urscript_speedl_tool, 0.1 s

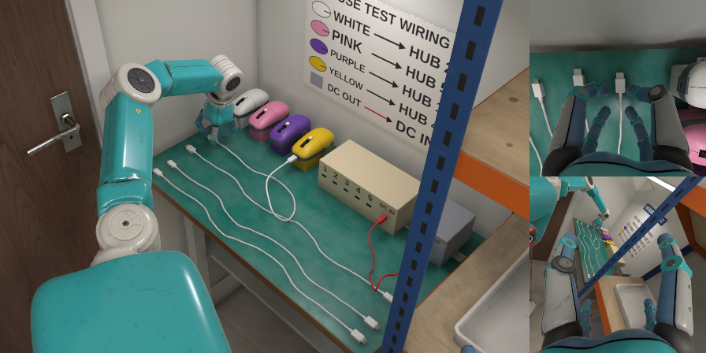R 206 632 315, -17 15 97, 98 9 16, 126, tips 0 -73 123, 72 0 123, 0 72 123, -72 0 123. L -133 972 1212, -17 97 20, 7 -19 98, 35, tips 0 24 123, 24 0 123, 0 -24 123, -24 0 123. Base. Camera 1011, 0 68 73, 100 0 0

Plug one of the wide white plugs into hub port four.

speedl(in_tool([0.000, 0.000, 0.000, 0.00, 0.00, 0.00]), a=5) # right
rq_move(0) # right
set_thumb([0.000, 0.000, 0.000]) # right
set_index([0.000, 0.000, 0.000]) # right
set_middle([0.000, 0.000, 0.000]) # right
set_ring([0.000, 0.000, 0.000]) # right
speedl(in_tool([-0.010, 0.011, 0.067, 0.16, -0.13, -0.11]), a=5) # left
rq_move(185) # left
set_thumb([0.000, 0.000, 0.000]) # left
set_index([0.000, 0.000, 0.000]) # left
set_middle([0.000, 0.000, 0.000]) # left
set_ring([0.000, 0.000, 0.000]) # left
set_base([0.000, 0.000, 0.00])
